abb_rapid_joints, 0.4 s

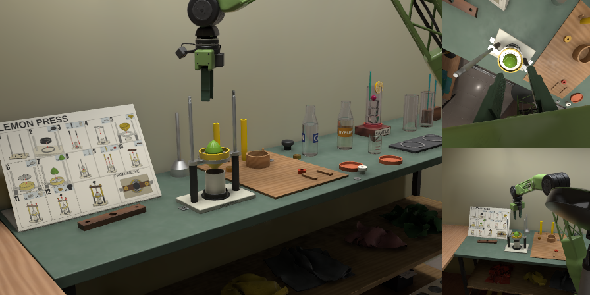R joints -2 26 90 0 62 -4, 843 34 287, 3 0 -100, 11 -99 0, 41. Torso joints 560. Base. Camera 395 1438 536, 27 -93 -25, -96 -27 -3
MoveAbsJ [-2.4,25.9,90.3,0.2,62.1,-4.2], vmax, fine, tool0;
g_MoveTo 40.6;
Set_torso [559.6];
Set_base [0.0,0.0,0.0];

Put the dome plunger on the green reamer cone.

MoveAbsJ [2.3,29.3,84.1,-0.3,60.2,2.8], vmax, fine, tool0;
g_MoveTo 29.3;
Set_base [-0.1,0.0,0.0];
